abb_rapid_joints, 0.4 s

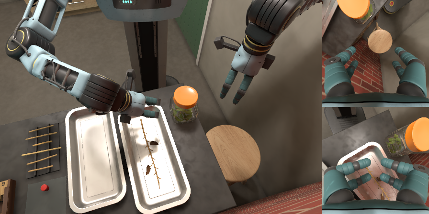R joints 68 22 -66 82 96 -93 -18, 452 -2 94, -31 38 -87, 29 91 29, 17, tips 19 -15 109, 19 17 109, -19 17 109, -19 -17 109. L joints 104 63 -90 111 -80 98 -163, 438 257 189, 0 -1 -100, -84 54 -1, 84, tips 18 50 131, 19 -50 131, -19 -50 131, -19 50 131. Torso joints 615. Base. Camera 771 31 635, -52 2 -86, 5 100 0
T_ROB_R: MoveAbsJ [68.4,21.8,-66.2,82.3,95.6,-93.0,-18.0], vmax, fine, tool0;
T_ROB_R: g_MoveTo 16.6;
T_ROB_R: Set_thumb [18.7,-15.5,108.8];
T_ROB_R: Set_index [18.6,17.4,109.1];
T_ROB_R: Set_middle [-18.6,16.8,109.2];
T_ROB_R: Set_ring [-18.6,-16.6,109.1];
T_ROB_L: MoveAbsJ [103.6,62.5,-90.2,111.1,-79.9,98.4,-163.2], vmax, fine, tool0;
T_ROB_L: g_MoveTo 83.7;
T_ROB_L: Set_thumb [18.4,49.8,131.4];
T_ROB_L: Set_index [18.6,-50.1,131.1];
T_ROB_L: Set_middle [-18.6,-50.4,131.0];
T_ROB_L: Set_ring [-18.6,50.3,131.0];
Set_torso [615.3];
Set_base [0.0,0.0,0.0];

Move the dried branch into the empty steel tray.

T_ROB_R: MoveAbsJ [74.7,19.3,-75.9,88.9,80.1,-95.9,-30.5], vmax, fine, tool0;
T_ROB_R: g_MoveTo 14.4;
T_ROB_R: Set_thumb [18.7,-15.5,109.8];
T_ROB_R: Set_index [18.6,15.4,109.1];
T_ROB_R: Set_middle [-18.6,15.8,109.2];
T_ROB_R: Set_ring [-18.6,-15.6,109.1];
T_ROB_L: MoveAbsJ [103.6,62.5,-90.2,111.0,-79.9,98.3,-163.2], vmax, fine, tool0;
T_ROB_L: Set_middle [-18.6,-50.2,131.0];
T_ROB_L: Set_ring [-18.6,50.0,131.0];
